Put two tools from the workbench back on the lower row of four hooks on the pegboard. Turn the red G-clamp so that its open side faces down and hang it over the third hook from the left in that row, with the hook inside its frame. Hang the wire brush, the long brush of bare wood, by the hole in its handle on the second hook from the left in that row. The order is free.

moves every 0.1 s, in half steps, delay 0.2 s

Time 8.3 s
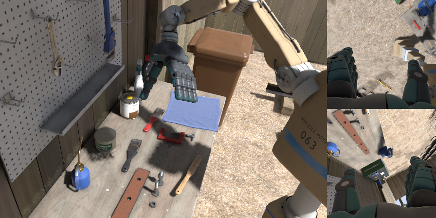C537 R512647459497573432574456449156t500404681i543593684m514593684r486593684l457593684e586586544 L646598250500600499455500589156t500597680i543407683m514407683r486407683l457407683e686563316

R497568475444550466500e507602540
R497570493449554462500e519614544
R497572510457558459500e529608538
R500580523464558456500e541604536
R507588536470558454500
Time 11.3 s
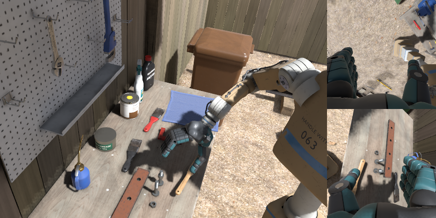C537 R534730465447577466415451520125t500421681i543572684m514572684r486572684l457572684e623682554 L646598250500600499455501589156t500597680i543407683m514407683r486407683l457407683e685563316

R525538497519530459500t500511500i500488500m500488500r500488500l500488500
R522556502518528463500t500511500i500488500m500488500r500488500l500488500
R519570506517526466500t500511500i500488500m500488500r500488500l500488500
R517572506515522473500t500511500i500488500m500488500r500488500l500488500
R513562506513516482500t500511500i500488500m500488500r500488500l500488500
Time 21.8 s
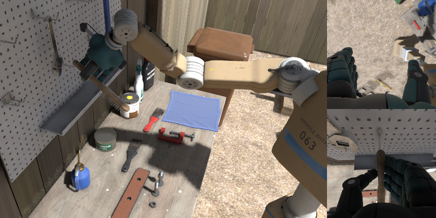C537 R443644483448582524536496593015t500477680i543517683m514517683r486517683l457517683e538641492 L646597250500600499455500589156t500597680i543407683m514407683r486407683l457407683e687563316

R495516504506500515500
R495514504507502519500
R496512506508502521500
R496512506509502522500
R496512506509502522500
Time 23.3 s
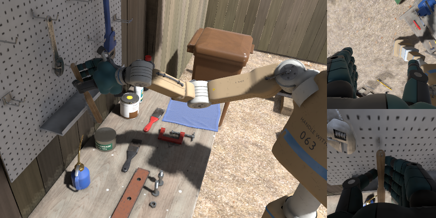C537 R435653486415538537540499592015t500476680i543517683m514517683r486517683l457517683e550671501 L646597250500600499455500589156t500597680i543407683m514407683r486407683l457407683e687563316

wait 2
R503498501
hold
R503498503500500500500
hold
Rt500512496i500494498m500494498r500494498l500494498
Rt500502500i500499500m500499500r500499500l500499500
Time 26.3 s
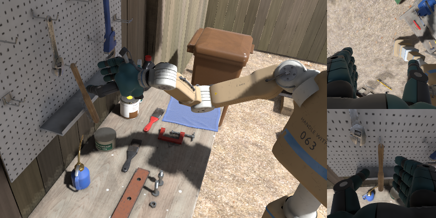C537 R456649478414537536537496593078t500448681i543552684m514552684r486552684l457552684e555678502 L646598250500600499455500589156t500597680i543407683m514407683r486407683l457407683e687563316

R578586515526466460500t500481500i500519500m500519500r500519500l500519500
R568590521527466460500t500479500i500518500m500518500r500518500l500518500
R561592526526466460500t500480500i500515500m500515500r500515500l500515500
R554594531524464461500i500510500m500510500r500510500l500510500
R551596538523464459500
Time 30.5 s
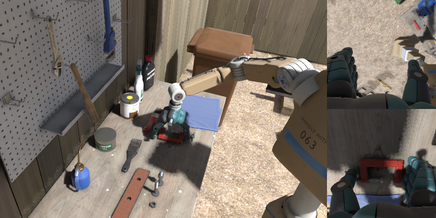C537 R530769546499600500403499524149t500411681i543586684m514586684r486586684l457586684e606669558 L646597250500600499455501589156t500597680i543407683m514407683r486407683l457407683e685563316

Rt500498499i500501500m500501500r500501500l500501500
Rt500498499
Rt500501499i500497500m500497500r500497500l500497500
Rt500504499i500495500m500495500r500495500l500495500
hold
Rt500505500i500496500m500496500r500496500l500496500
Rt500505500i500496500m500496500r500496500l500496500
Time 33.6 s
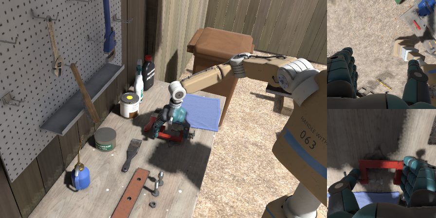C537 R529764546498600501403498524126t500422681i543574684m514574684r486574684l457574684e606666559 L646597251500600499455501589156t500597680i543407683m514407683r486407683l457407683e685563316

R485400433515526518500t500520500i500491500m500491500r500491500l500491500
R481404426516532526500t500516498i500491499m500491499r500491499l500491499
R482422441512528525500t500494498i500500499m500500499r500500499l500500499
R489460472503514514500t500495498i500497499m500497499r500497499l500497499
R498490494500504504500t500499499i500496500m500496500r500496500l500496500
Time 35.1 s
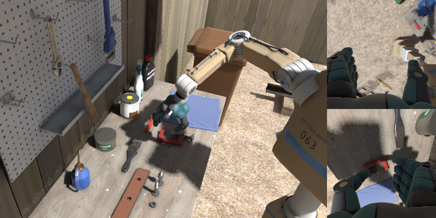C537 R524736529481597517415475546072t500451681i543548684m514548684r486548684l457548684e599642564 L646597250500600499455501589156t500597680i543407683m514407683r486407683l457407683e686563316

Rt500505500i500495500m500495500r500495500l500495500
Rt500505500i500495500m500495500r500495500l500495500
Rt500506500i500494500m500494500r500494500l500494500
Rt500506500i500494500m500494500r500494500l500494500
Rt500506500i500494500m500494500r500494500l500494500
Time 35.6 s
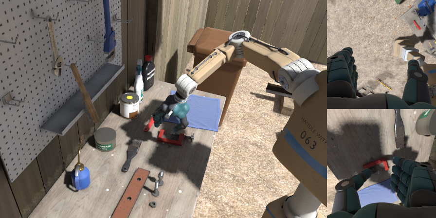C537 R524736529481597517415475546059t500457681i543541684m514541684r486541684l457541684e599642564 L646597250500600499455501589156t500597680i543407683m514407683r486407683l457407683e686563316

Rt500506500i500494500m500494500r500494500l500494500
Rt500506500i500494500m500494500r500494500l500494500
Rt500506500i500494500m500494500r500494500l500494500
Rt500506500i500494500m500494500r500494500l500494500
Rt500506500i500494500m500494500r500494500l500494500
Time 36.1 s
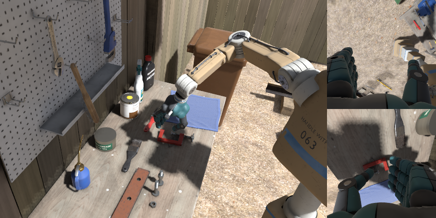C537 R524736529481597517415475546043t500464681i543533684m514533684r486533684l457533684e599642564 L646597250500600499455501589156t500597680i543407683m514407683r486407683l457407683e686563316

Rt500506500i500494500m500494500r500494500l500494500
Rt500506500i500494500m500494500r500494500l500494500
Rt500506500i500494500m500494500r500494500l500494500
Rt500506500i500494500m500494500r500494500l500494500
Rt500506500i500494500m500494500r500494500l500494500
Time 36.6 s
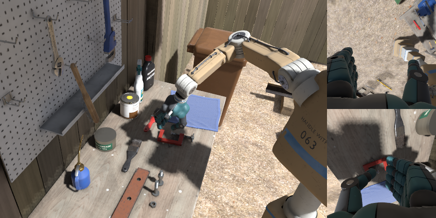C537 R524736529481597517415475546026t500472681i543524684m514524684r486524684l457524684e599642564 L646597250500600499455501589156t500597680i543407683m514407683r486407683l457407683e686563316

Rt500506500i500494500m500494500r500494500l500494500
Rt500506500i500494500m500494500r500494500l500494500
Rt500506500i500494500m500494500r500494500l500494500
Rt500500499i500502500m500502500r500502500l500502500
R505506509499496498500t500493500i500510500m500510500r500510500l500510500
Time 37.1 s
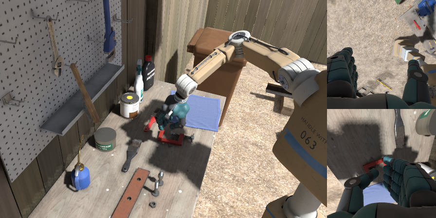C537 R524736529481597517415475546010t500479681i543515684m514515684r486515684l457515684e599642564 L646597250500600499455501589156t500597680i543407683m514407683r486407683l457407683e686563316

R509518518496492495500t500487500i500514500m500514500r500514500l500514500
R512528525492488490500t500483500i500514500m500514500r500514500l500514500
R511532530491484488500t500481500i500516500m500516500r500516500l500516500
R513538534490480485500t500479500i500517500m500517500r500517500l500517500
R515542535489478483500t500479500i500519500m500519500r500519500l500519500
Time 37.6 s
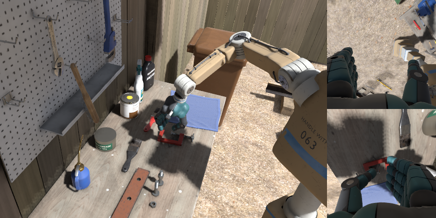C537 R525741533485598512411481541033t500469681i543528684m514528684r486528684l457528684e600643564 L646597250500600499455500589156t500597680i543407683m514407683r486407683l457407683e686563316

R513538534490478485500t500479499i500521499m500521499r500521499l500521499
R511534530491480486500t500478499i500521499m500521499r500521499l500521499
R511526524494486489500t500478500i500521500m500521500r500521500l500521500
R509522518498492494500t500478500i500519500m500519500r500519500l500519500
R509512512499496498500t500480500i500516500m500516500r500516500l500516500
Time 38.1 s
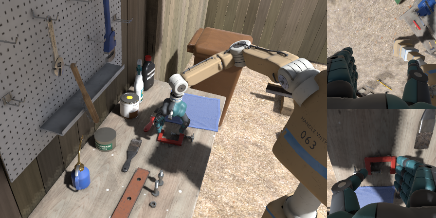C537 R528752541498600501403498524090t500442681i543557683m514557683r486557683l457557683e603653563 L646597250500600499455501589156t500597680i543407683m514407683r486407683l457407683e685563316

R507504506t500482500i500519500m500519500r500519500l500519500
Rt500479499
Rt500486500i500515500m500515500r500515500l500515500
R502496499i500507500m500507500r500507500l500507500
Rt500494500i500505500m500505500r500505500l500505500
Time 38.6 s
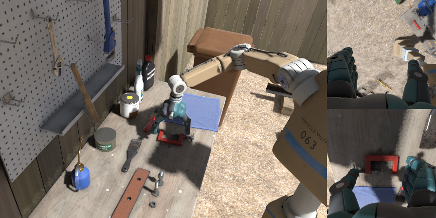C537 R529755543500600500402500521145t500414681i543584684m514584684r486584684l457584684e604657562 L646597250500600499455501589156t500597680i543407683m514407683r486407683l457407683e685563316

Rt500500499i500499500m500499500r500499500l500499500
R503514501t500501500i500499500m500499500r500499500l500499500
R503534501t500509503i500497501m500497501r500497501l500497501
R503550501t500502500i500498500m500498500r500498500l500498500
R502554499501500502500t500505501
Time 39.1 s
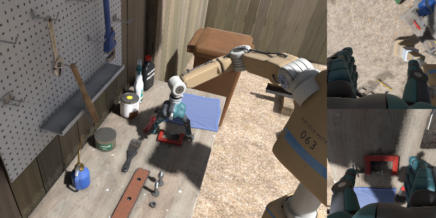C537 R529758543500600500402500521154t500409681i543589684m514589684r486589684l457589684e604658562 L646597250500600499455501589156t500597680i543407683m514407683r486407683l457407683e685563316

R502544499t500497498i500501499m500501499r500501499l500501499
R503530501t500500499i500501500m500501500r500501500l500501500
R503514501t500509502i500496501m500496501r500496501l500496501
Rt500499500i500500499m500500499r500500499l500500499
Rt500505502i500498501m500498501r500498501l500498501
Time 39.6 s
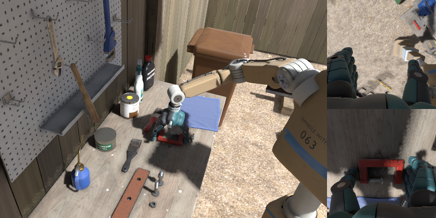C537 R529770543500600500402500522151t500412681i543588684m514588684r486588684l457588684e605672556 L646597250500600499455501589156t500597680i543407683m514407683r486407683l457407683e685563316

Rt500508502i500497501m500497501r500497501l500497501
Rt500496498i500500499m500500499r500500499l500500499
R502498499
Rt500492497
Rt500494497i500501500m500501500r500501500l500501500
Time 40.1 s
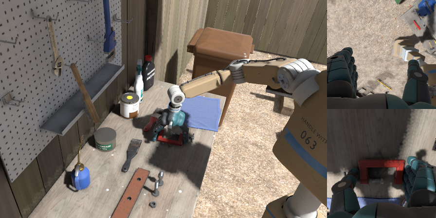C537 R529770543500600500402500521144t500415682i543585684m514585684r486585684l457585684e605672556 L646597250500600499455501589156t500597680i543407683m514407683r486407683l457407683e685563316

hold
Rt500499499
Rt500501501
hold
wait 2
Rt500501500
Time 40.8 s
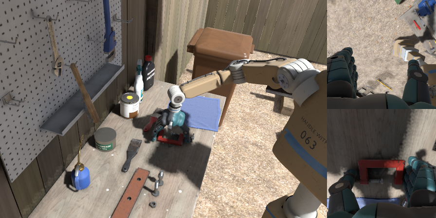C537 R529770543499600500402499522151t500409680i543587684m514587684r486587684l457587684e606672556 L646597250500600499455501589156t500597680i543407683m514407683r486407683l457407683e685563316

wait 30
Rt500504500i500496500m500496500r500496500l500496500
Rt500510500i500491500m500491500r500491500l500491500
Rt500512500i500488500m500488500r500488500l500488500
Rt500512500i500489500m500489500r500489500l500489500
Rt500511500i500489500m500489500r500489500l500489500
Rt500501500i500501500m500501500r500501500l500501500
Rt500510503i500498501m500498501r500498501l500498501
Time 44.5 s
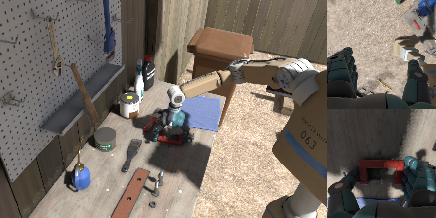C537 R529770543499600500402499522129t500421680i543576684m514576684r486576684l457576684e606672556 L646597250500600499455501589156t500597680i543407683m514407683r486407683l457407683e685563316

Rt500520503i500495501m500495501r500495501l500495501
Rt500526503i500490501m500490501r500490501l500490501
hold
Rt500524502i500489501m500489501r500489501l500489501
hold
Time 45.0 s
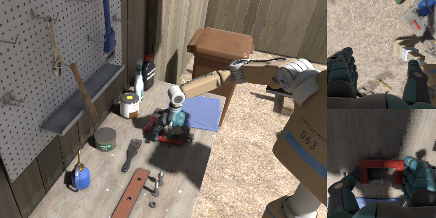C537 R529770543499600500402499522126t500423681i543575684m514575684r486575684l457575684e606672556 L646597250500600499455501589156t500597680i543407683m514407683r486407683l457407683e685563316

hold
R503474501
R502448499501502502500
R498422488503504503500
R496406472506510504500
R490396452512518510500
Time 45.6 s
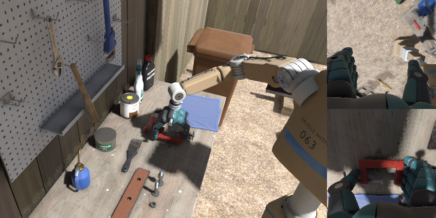C537 R529764543498600501403498523126t500423681i543575684m514575684r486575684l457575684e606668558 L646597251500600499455501589156t500597680i543407683m514407683r486407683l457407683e685563316

R485394437516526520500
R479396429515532528500
R475400428511534534500
R470404437506534538500
R463408448503534542500
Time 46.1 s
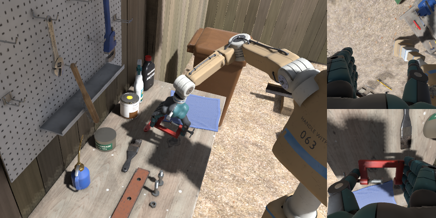C537 R524738529482597515412477542126t500423681i543575684m514575684r486575684l457575684e600646564 L646598250500600499455501589156t500597680i543407683m514407683r486407683l457407683e685563316

R457410459498532546500
R449410468494530547500
R444408481494528547500
R438408489492526548500
R434406501491526548500
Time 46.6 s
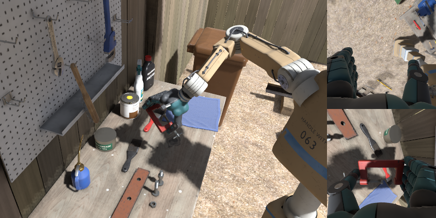C537 R511714517450583526445447564126t500422680i543574684m514574684r486574684l457574684e594636562 L646597250500600499455501589156t500597680i543407683m514407683r486407683l457407683e686563316

R433404510490526547500
R432404519490526547500
R433404527491528548500
R436406533489528549500
R439406536486526548500
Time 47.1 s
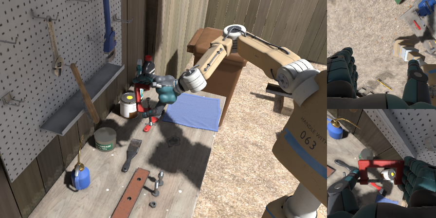C537 R492689519427558536490438578126t500422680i543574684m514574684r486574684l457574684e590634560 L646597250500600499455501589156t500597680i543407683m514407683r486407683l457407683e686563316

R443406537484524549500
R449406534484522549500
R455406534482520549500
R459406533482520549500
R465408531484518549500
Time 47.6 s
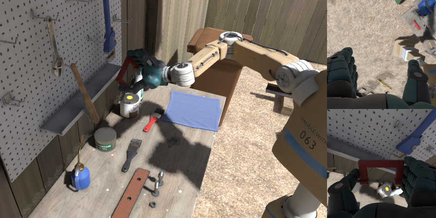C537 R475665528418529548533456583126t500422680i543574684m514574684r486574684l457574684e586641558 L646597250500600499455501589156t500597680i543407683m514407683r486407683l457407683e686563316

R469414527485516546500
R475422524487512539500
R481434522491510531500
R487450518494508524500
R494464513496506517500
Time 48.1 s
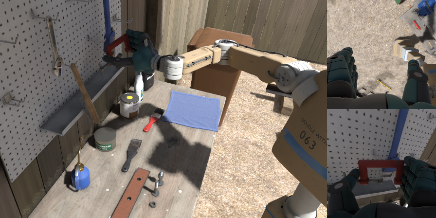C537 R465643536419505558557487581126t500422680i543574684m514574684r486574684l457574684e581648554 L646597250500600499455501589156t500597680i543407683m514407683r486407683l457407683e686563316

R500478506
R503488503
R504492500
R506492500501500502500
hold
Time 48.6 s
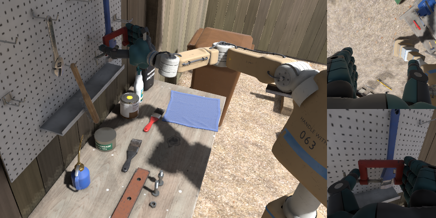C537 R462637539421499561561494579126t500422680i543574684m514574684r486574684l457574684e578650552 L646597250500600499455501589156t500597680i543407683m514407683r486407683l457407683e686563316

hold
R504494500
hold
hold
R507492502
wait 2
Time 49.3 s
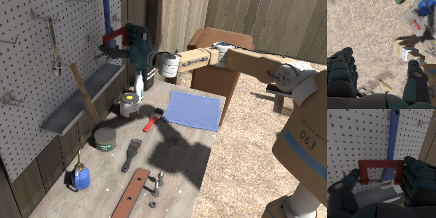C537 R462637539421498561561495579126t500422680i543574684m514574684r486574684l457574684e578650551 L646597250500600499455501589156t500597680i543407683m514407683r486407683l457407683e686563316

R506494500
hold
R495494504
R476492511497500499500
R461492517
R455494517
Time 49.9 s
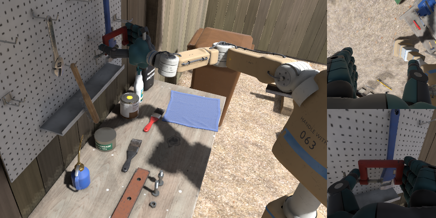C537 R461637540421498561561494579126t500422680i543574683m514574683r486574683l457574683e578650551 L646597250500600499455501589156t500597680i543407683m514407683r486407683l457407683e686563316

R458506514500500500500
R469520509
R485526506
R497524503
R504512500
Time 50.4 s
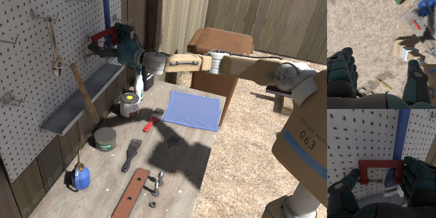C537 R450641544421500562562494579126t500422680i543574683m514574683r486574683l457574683e573657545 L646597250500600499455501589156t500597680i543407683m514407683r486407683l457407683e686563316

R506502498
hold
hold
hold
R504498500t500512502i500495501m500495501r500495501l500495501
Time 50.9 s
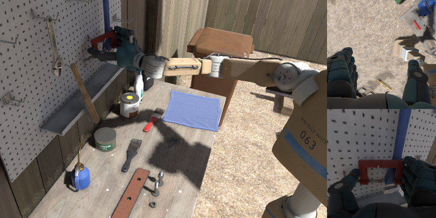C537 R449644544421499561561494579126t500423680i543574683m514574683r486574683l457574683e573661543 L646597250500600499455501589156t500597680i543407683m514407683r486407683l457407683e686563316

Rt500499500i500499500m500499500r500499500l500499500
Ri500501500m500501500r500501500l500501500
Rt500499500i500502500m500502500r500502500l500502500
Rt500499500i500502500m500502500r500502500l500502500
Rt500498500i500503500m500503500r500503500l500503500
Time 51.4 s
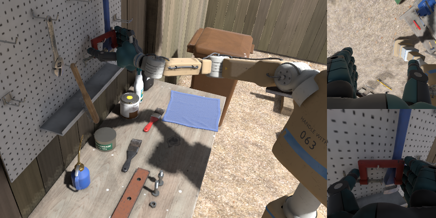C537 R449644544421499561561494579130t500420680i543576683m514576683r486576683l457576683e573661543 L646597250500600499455501589156t500597680i543407683m514407683r486407683l457407683e686563316

Rt500491500i500507500m500507500r500508500l500508500
Rt500485500i500510501m500510501r500513500l500515500
Rt500489500i500506501m500506501r500510500l500511500
Ri500506500m500506500r500506500
hold
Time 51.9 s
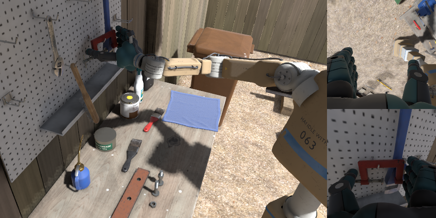C537 R449644544421500561561495579150t500410680i543587684m514586684r486587684l457587684e573661543 L646597250500600499455501589156t500597680i543407683m514407683r486407683l457407683e686563316

hold
R509496496
R523496487
R538496475
R547494467
R557494459
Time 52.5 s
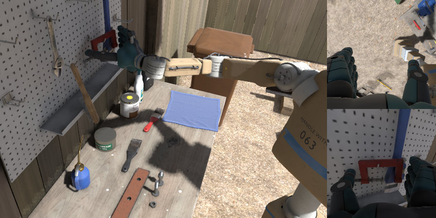C537 R451644542421500561561495579156t500407680i543590683m514590683r486590683l457590683e574661544 L646597250500600499455501589156t500597680i543407683m514407683r486407683l457407683e686563316

R566496454
R567496451
R562496455
R554496462
R544496470
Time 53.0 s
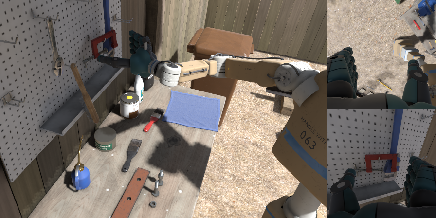C537 R466644531421500561561495579156t500407680i543590683m514590683r486590683l457590683e578662546 L646597250500600499455501589156t500597680i543407683m514407683r486407683l457407683e686563316

R530496482
R515496494
hold
hold
hold
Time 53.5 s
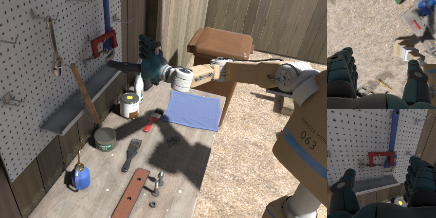C537 R475644524421500561561494579156t500407680i543590683m514590683r486590683l457590683e579666545 L646598250500600499455501589156t500597680i543407683m514407683r486407683l457407683e686563316

hold
R503498501
hold
hold
hold
hold
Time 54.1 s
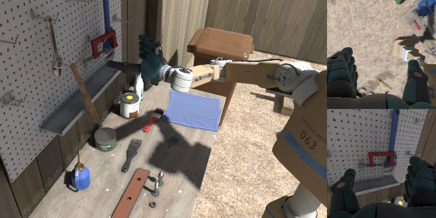C537 R475644524421500561561494579156t500407680i543590683m514590683r486590683l457590683e579667545 L646597250500600499455501589156t500597680i543407683m514407683r486407683l457407683e686563316

hold
hold
hold
hold
hold
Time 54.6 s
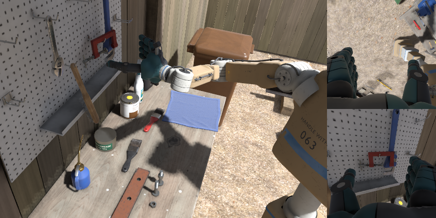C537 R475644524421500561561494579156t500407680i543590683m514590683r486590683l457590683e579667545 L646597250500600499455501589156t500597680i543407683m514407683r486407683l457407683e686563316

hold
hold
hold
hold
hold
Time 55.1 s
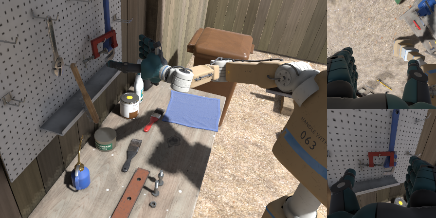C537 R475644524421500561561494579156t500407680i543590683m514590683r486590683l457590683e579667545 L646597250500600499455501589156t500597680i543407683m514407683r486407683l457407683e686563316

done
